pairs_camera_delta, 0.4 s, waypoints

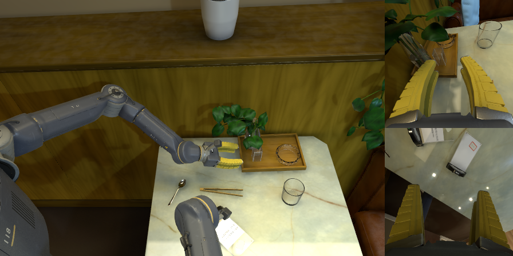R 25 362 892, 7 65 75, 53 62 -58, 110. L 189 118 1292, 93 9 35, 15 79 -59, 53. Camera 1179, -6 -66 -75

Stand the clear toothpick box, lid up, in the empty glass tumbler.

R: position x=+0 y=+0 z=+0 | L: position x=+31 y=-25 z=+44 rotation rx=-3.7 ry=+4.9 rz=-8.0 grip=-1
